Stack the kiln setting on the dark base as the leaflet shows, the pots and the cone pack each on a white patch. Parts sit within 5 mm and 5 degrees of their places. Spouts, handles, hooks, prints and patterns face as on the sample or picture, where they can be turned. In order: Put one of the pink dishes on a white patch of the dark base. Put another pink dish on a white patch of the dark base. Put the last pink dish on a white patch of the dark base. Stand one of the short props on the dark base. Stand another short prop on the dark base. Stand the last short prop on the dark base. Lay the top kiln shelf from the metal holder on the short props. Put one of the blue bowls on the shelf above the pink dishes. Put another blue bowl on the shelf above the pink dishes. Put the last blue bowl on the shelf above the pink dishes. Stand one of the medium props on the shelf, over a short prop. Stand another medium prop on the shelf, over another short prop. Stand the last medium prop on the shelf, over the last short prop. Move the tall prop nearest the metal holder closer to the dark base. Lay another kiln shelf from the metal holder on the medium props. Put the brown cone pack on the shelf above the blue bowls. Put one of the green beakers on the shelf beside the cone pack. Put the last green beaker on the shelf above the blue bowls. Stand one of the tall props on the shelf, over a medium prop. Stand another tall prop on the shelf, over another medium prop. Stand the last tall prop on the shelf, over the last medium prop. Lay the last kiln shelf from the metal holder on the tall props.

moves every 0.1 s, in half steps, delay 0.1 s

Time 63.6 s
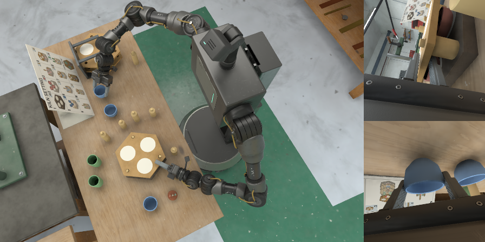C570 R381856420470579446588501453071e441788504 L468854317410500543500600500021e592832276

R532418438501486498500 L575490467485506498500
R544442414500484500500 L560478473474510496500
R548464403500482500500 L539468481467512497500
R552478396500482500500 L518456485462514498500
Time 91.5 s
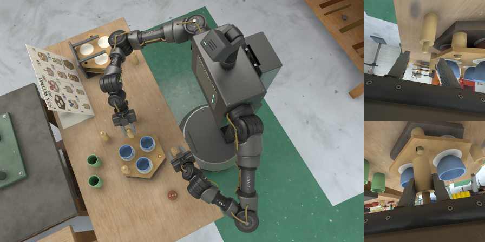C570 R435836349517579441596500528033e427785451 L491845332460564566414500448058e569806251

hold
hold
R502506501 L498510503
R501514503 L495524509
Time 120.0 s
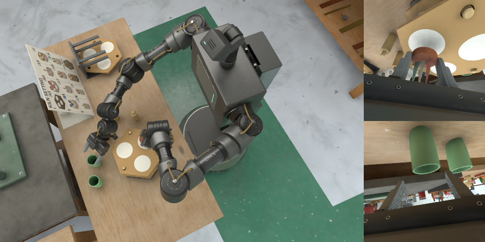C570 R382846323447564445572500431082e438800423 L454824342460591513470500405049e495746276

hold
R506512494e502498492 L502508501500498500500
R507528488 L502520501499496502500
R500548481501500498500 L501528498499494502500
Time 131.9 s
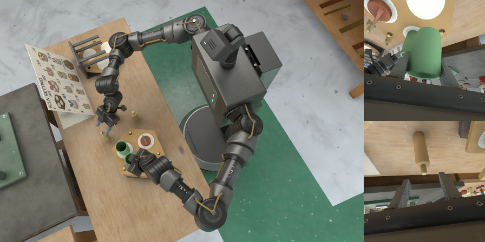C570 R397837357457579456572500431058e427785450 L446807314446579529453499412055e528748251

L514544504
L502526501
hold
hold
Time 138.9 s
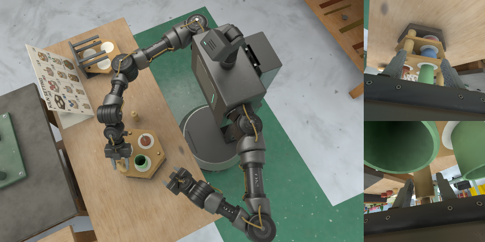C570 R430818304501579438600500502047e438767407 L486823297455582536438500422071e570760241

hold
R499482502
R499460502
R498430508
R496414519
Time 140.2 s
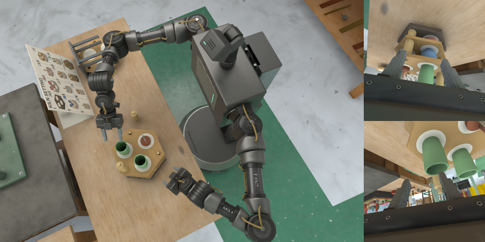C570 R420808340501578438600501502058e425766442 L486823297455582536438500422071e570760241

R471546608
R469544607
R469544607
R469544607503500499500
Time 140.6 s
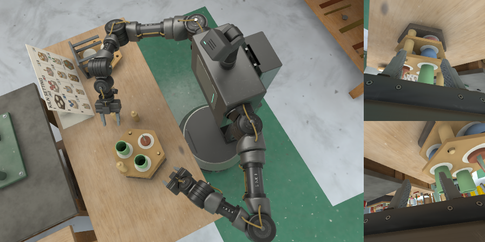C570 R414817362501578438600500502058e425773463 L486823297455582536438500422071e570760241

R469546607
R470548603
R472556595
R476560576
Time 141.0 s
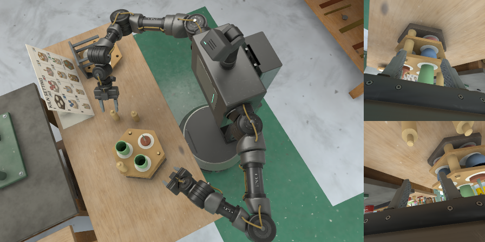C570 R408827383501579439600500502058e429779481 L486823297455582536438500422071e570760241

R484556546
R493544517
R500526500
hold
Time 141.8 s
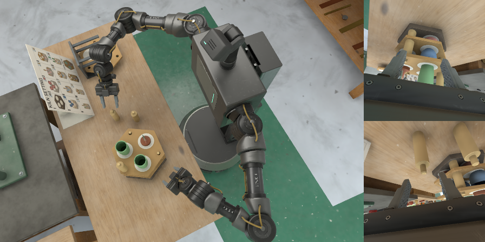C570 R405836389501579439600500502058e431784486 L486823297455582536438500422071e570760241

R501518494
R502538489e501514491
R499556486
R500568481
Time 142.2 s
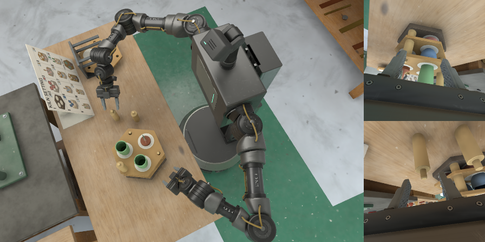C570 R406843386501579439600500502058e431786484 L486823297455582536438500422071e570760241

R501570479498500499500
R500558484
R499542490
R501524494499500502460
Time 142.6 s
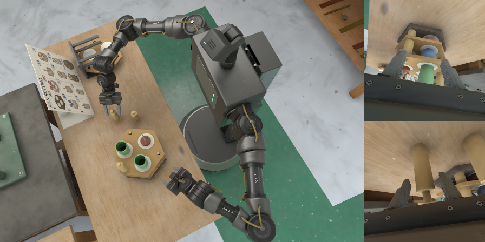C570 R406856383502579438600499503058e432793480 L486823297455582536438500422071e570760241

R501510498499500502460
R500504500500500500460
hold
R500500500500500500460
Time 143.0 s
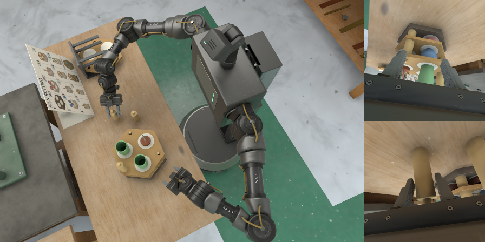C570 R406857383502579438600500503034e432794480 L486823297455582536438500422071e570760241

R500498500500500500490
R500498500500500500490
R500498500500500500490
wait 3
R500484500
R500466500
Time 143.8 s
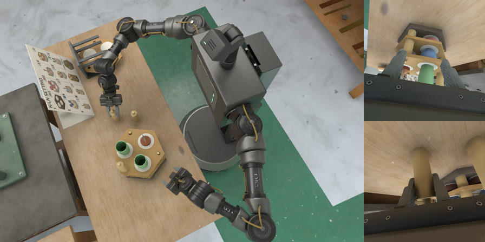C570 R406856383502579438600500503033e432794480 L486823297455582536438500422071e570760241

R504438498501498503500
R510416492502494501500
R519400479500490500500
R531398467498488499500e479444476
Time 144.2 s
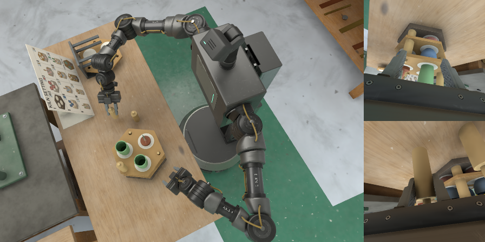C570 R407841381503579439600500506033e430786479 L486823297455582536438500422071e570760241

R544406454500486500500
R550414443500484500500
R557424434500484500500
R562432430500484500500
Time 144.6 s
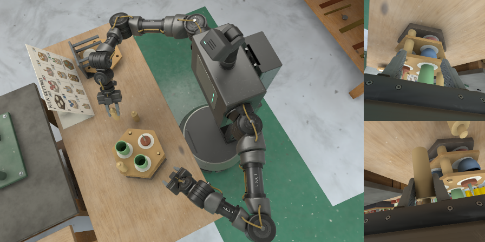C570 R417824370510579439599500516033e426777470 L486823297455582536438500422071e570760241

R563436428500486500500
R563438428500486500500
R561446432500488500500
R556460436498490499500
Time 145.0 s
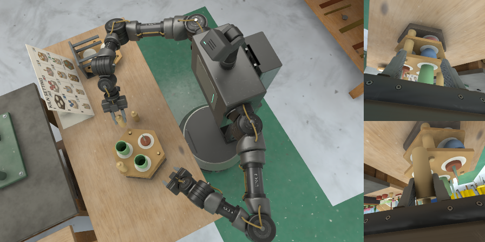C570 R430811356515579441597501525033e424770456 L486823297455582536438500422071e570760241

R540488456
R520512477
R506518494500500500500
hold
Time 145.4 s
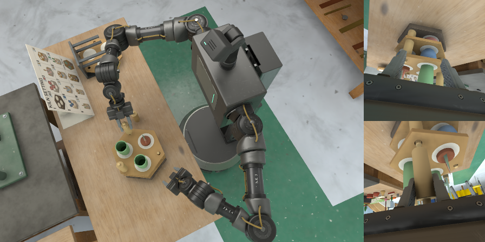C570 R435812349517579441596500528033e425770449 L486823297455582536438500422071e570760241

hold
hold
hold
hold
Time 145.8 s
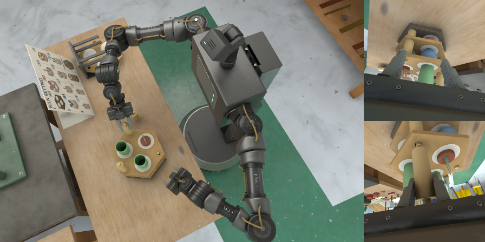C570 R435812349517579441596500528033e425770449 L486823297455582536438500422071e570760241

R500506500
R501514498
R502522497
R501526498
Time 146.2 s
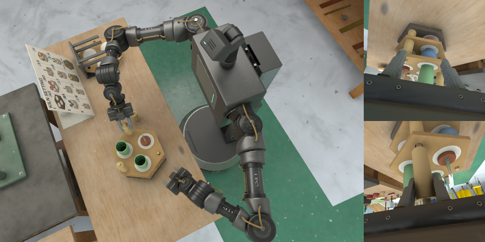C570 R435814349517579441596500528033e425772449 L486823297455582536438500422071e570760241

R500524500e501510503
R499520502500498500514e501508503
R500510500e500504500
Re500502500
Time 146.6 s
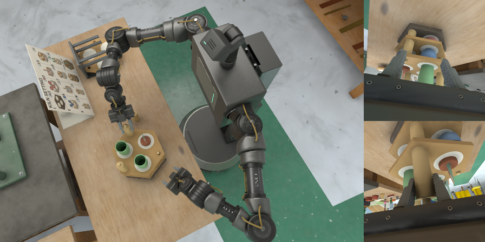C570 R435819349517579441596500529047e425774449 L486823297455582536438500422071e570760241

hold
hold
hold
hold
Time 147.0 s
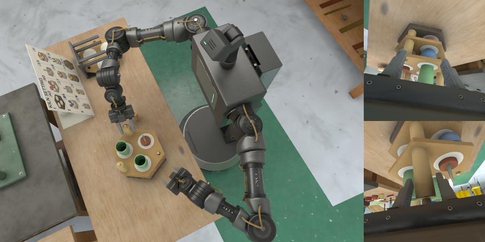C570 R435818349517579441596500529047e425774449 L486823297455582536438500422071e570760241

hold
R500496500
R502480501
R499462506500502500500 L500496500500500500487
R493446528500504500500 L500482500
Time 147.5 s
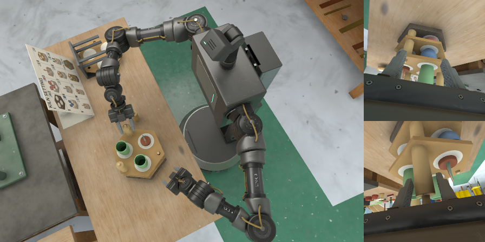C570 R435815349517579441596500528047e425772449 L486823297455582536438500422071e570760241

R486442552497506498500e494462557 L498462503
R481454563486512492500e498488590 L487434513498500499500e477466503
R481472563476516486500 L474416529e455448506
R482484554469518482500 L450428554498502496500e411446510
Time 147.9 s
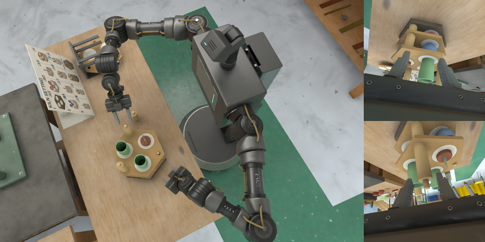C570 R432806360516573433598498521047e425770465 L484811299455582535438500422058e566754241

R483488545466516480500 L432454576496504495500e376450517
R485490538466514480500 L427474592496504495500e361452527
R486492536466514480500 L433478598498502496500e365452541
R489492538466516480500 L441480604498502496500e367454552
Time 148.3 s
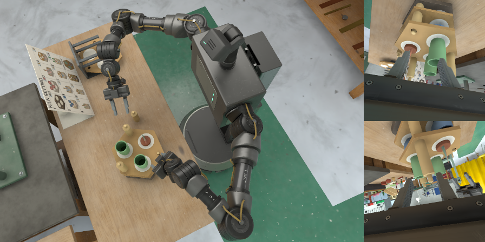C570 R429804368516553417599488511047e430782485 L470804316459584534436500423058e540744247

R490492541467516478500 L446478607497502498500e376452561
R490496545469516477500 L449478609497502498500
R488498548469516477500 L448480608498502496500
R487502553469518477500 L449480607498502496500
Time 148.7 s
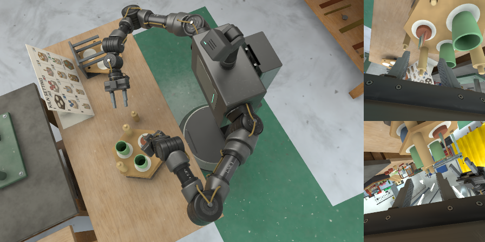C570 R427802377512531406597474504047e440793500 L459800338461586533435500424058e515735262

R487506557469520477500 L449480607497504498500
R489510563469520477500 L450480608497504498500e416466599
R489514570471520478500 L450484608e425470604
R489522577471524478500 L449502607498502496500
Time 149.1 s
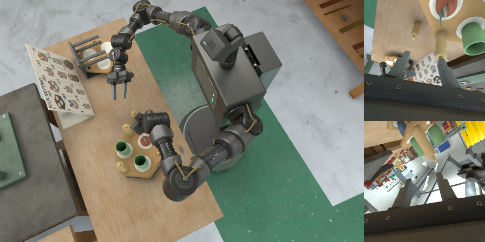C570 R424804390502510401591459498047e454800515 L449796360464588532433500425058e497728282

R489528582473526479500 L450524601498502496500
R488534588474526480500 L457558581497502498500
R487538592474526480500 L464588560498502499500
R487546597473528482500 L474610536498502496500e456570546
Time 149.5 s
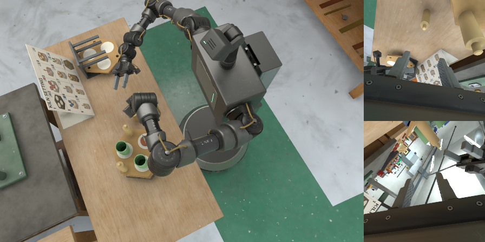C570 R421811408484493402583446491047e469801528 L440806378467589530432500426058e484734300

R486550599475530483500 L482618519498502496500e467574529
R486554603475532483500 L487616511498502499500e473576521
R487556604475532483500 L489608510498502499500
R491560606476530481500e551518516 L491584507
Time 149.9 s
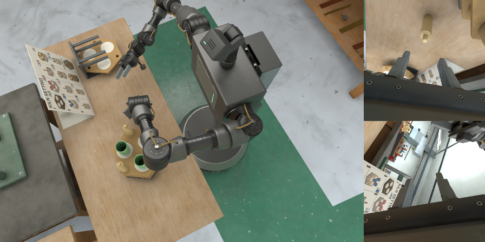C570 R419821429462480410573434484047e482802535 L436829382469591529431500427058e478749306

R494560605477530480500 L492558505
R494558601479530476500 L496528500
R497558596480530474500
R499552588483528474500 L503500499
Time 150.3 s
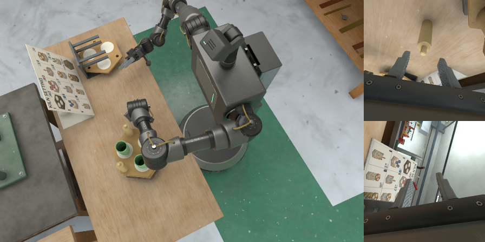C570 R418833450442476423558421481047e492806537 L435837382470591529431500428058e477755307

R502550580484528472500
R503544574485528470500 L500500500
R508540570485528470500
R516534567485528470500
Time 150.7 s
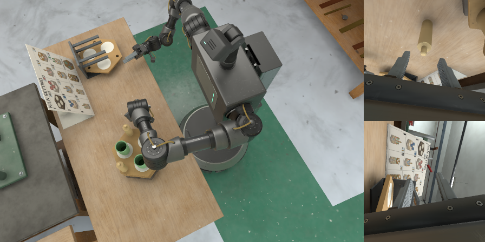C570 R419842466424482437538410480047e500806539 L435837382469591529431500428058e477755307

R522530569485528470500
R536524577485528470500
R545522585484528472500
R538526590482526475500e529476515
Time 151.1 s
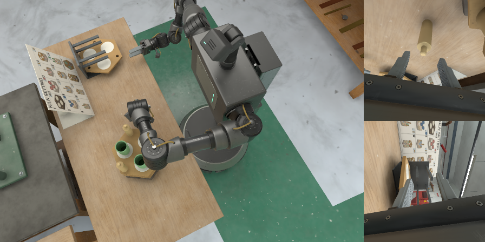C570 R425847481411493454515402485047e507802543 L435837382469591529431500428058e477755307

R519530590480526479500e522490506
R482520570480526483500e509502501
R451510543479524488500e496512495
R441506517486516492500
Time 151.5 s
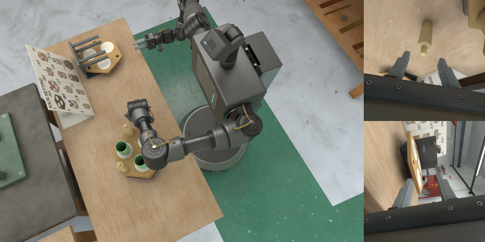C570 R424851496404500471501400498047e509801544 L436837383469591529431500427058e477755307

R452508499
R474508494500502500500
hold
R501500498
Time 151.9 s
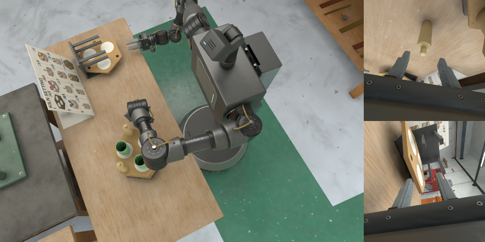C570 R417852495403500474500400500047e508804542 L435837382469591529431500427058e477755307

hold
hold
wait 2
R501502498
hold
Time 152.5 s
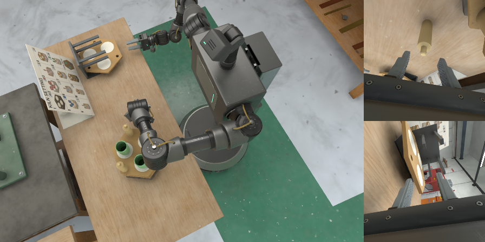C570 R417852495403500474500400500047e508804542 L435837382469591529431500427058e477755307

hold
hold
L499512502
L500528504
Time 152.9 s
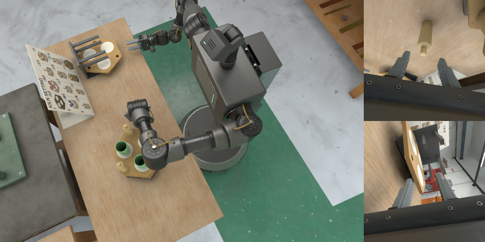C570 R417853495403500474500400500047e508804542 L435838383469591529431500427058e477755307

L498550508
L494564510
L494570510500502500500e494546518
L493564508
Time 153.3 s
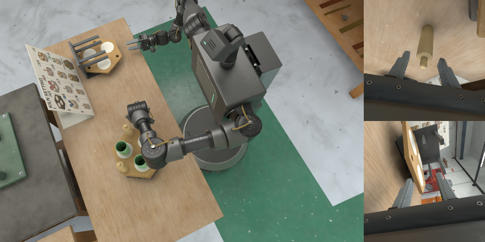C570 R417853495403500474500400500047e508804542 L434850385470591529431500428058e476764310

L494546506
L497530505500500500460
L497514501499500502460
L498508499499500502460
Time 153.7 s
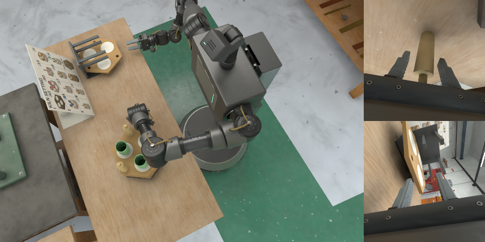C570 R417853495403500474500400500047e508804542 L433857386470591529430500428057e475769312

hold
L500500500500500500460
L501500498500500500490
L501500498500500500490
L501500498500500500490
hold
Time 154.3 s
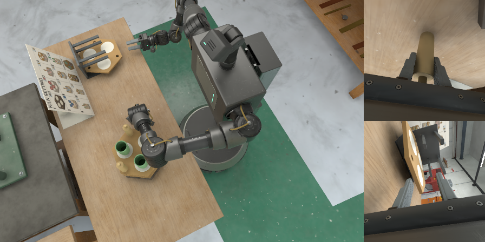C570 R417853495403500474500400500047e508804542 L433857385469591529430500428033e475770312

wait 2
L500484500500498500500
L500464500
L499432502501502498500
L502408501501506498500e501430494
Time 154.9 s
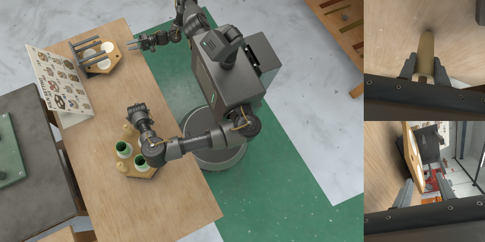C570 R417853495403500474500400500047e508804542 L433851385470591529431500428033e475766311

L502390501500510500500e505416491
L502384501500512500500e510416487
L504384498500514500500e513420489
L505384491500516500500e519418483
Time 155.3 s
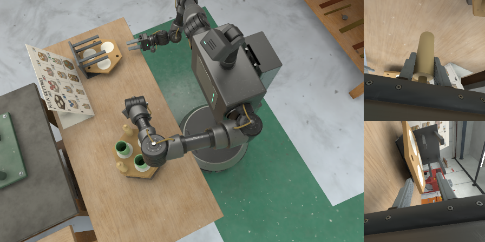C570 R417853495403500474500400500047e508804542 L434828385472591532425500434033e477749309

L515390479500516500500e526422471
L523396465500516500500e534430455
L538410443500514500500e542442437
L545424427500514500500e551452421
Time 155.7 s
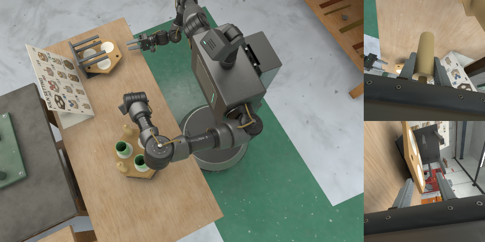C570 R417853495403500474500400500047e508804542 L438807379475591534418500442033e483734301

L552444415501516498500e559466412
L558456409501516498500e564474410
L559464407501516498500e570482409
L560462406500516500500
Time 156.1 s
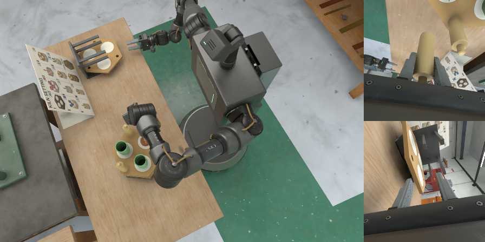C570 R417853495403500474500400500047e508804542 L449797361479591537413500451033e496728283

L560464406500516500500
L560464406500516500500
L563474405501514498500
L560488406501514498500e585504434
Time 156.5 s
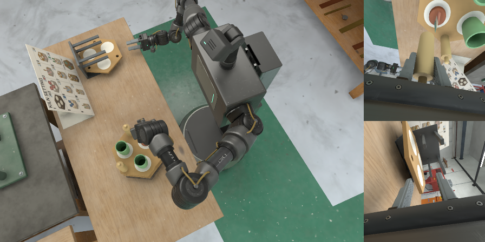C570 R417853495403500474500400500047e508804542 L461790342483591539408500461033e513727267

L554524416500516500500e571522442
L543558430498516499500e549540452
L528586456498512499500e522554467
L512594479500508500500e500558481
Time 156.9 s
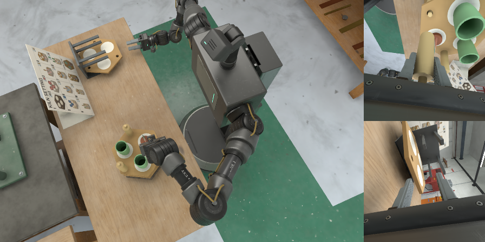C570 R417852495403500474500400500047e508804542 L470800328487591540405500470033e524734257

L505578496e492546490
L502552501500500500500e491530495
L503526499e496514500
hold
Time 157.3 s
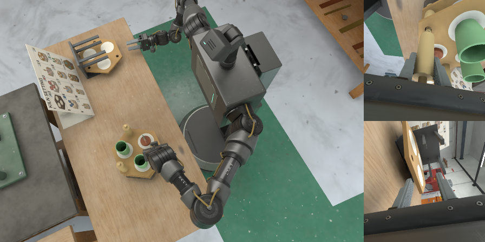C570 R417853495403500474500400500047e508804542 L471812328488591540404500472033e522741255

hold
hold
hold
R489504498 L498506499
R477510496 L498514499
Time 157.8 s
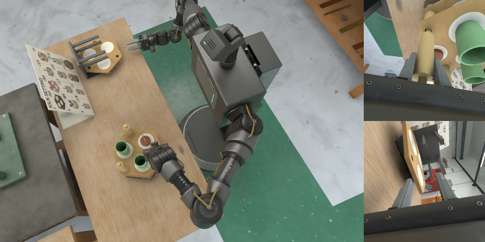C570 R417853495403500474500400500047e508804542 L471812327488591540404500472033e522741255

R457518491 L498522499
R441524486 L498526499500502500500
R427520482 L501524498
R423512480 L501520498500500500514
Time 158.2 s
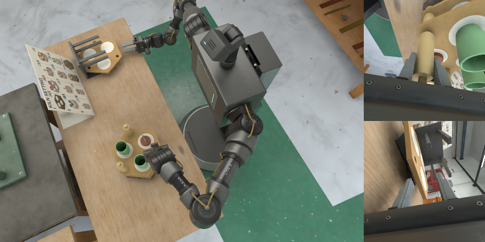C570 R405857492403500474500400500047e504811537 L471818327489591541404500472033e521745255

R430504482
R444500485
R459500490
R472500493500500500460
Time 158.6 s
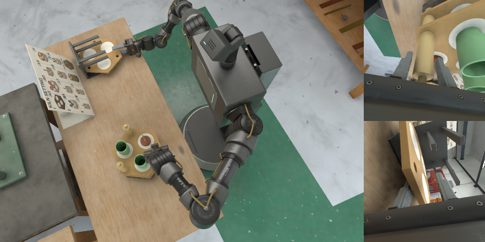C570 R393857489403500474500400500047e499816533 L471819327488591541404500472047e521746255

R485500494500500500460
R493500496500500500460
R498498499500500500466
hold
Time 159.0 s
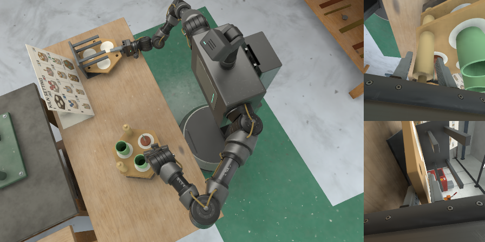C570 R391858489403501474499400500012e498817532 L471819327488591541404500472047e521746255

hold
hold
hold
hold
hold
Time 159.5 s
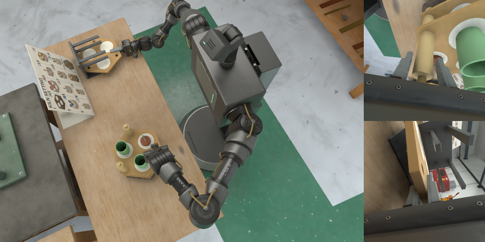C570 R391859489404504474497400499012e497816533 L470819327488591540404500472047e521746255

hold
hold
hold
L504500498
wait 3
R507484492e498500499 L503484499
R515480483 L505468496
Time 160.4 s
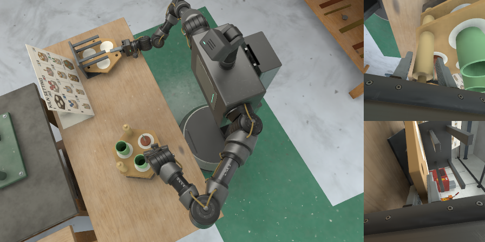C570 R391858488403503474497400499012e497815533 L471818327488591541404500472047e521745255

R523480469 L513452482502494501500
R533488457499498506500 L520452466505486503500
R545486439499496506500 L528472452507474504500
R557488422498490508500 L532500442509466505500
